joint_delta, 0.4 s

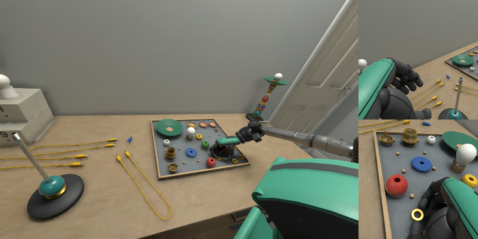R joints 93 109 -108 87 145 -64 -68, 312 -519 7, -19 36 -91, 88 48 1, 12, tips 17 27 106, 18 65 108, 7 43 74, -10 40 66, -21 39 60. L joints 76 47 -23 81 108 -88 -4, 563 209 326, -22 -57 -79, -73 63 -26, 39, tips 15 -20 124, 21 -74 125, 4 -74 125, -12 -75 122, -27 -77 109. Torso joints 165. Base. Head -41 24. Camera 172 -61 475, 58 -60 -55, -64 -76 15

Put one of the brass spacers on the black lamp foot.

R500500500500500500500494t500504499i500493499m500500499r500500499l500500498 L500500500500500500500499t500500500i500501500m500500500r500500500l500500500 B500500500
